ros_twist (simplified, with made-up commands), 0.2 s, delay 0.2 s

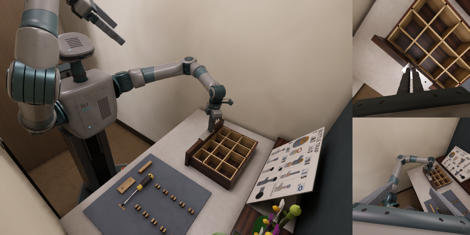R 276 90 677, 18 67 -72, 84 -48 -24, 128. L 609 412 125, 0 0 -100, 72 -70 0, 8. Base. Camera 914 -410 849, -45 66 -60, 81 58 3

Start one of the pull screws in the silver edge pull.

right_twist: {linear: {x: 0.000, y: 0.000, z: 0.000}, angular: {x: 0.00, y: 0.00, z: 0.00}}
right_gripper: {position: 0.128}
left_twist: {linear: {x: -0.002, y: 0.001, z: 0.000}, angular: {x: 0.00, y: 0.00, z: -2.02}}
left_gripper: {position: 0.000}
cmd_vel: {linear: {x: 0.000, y: 0.000}, angular: {z: 0.00}}
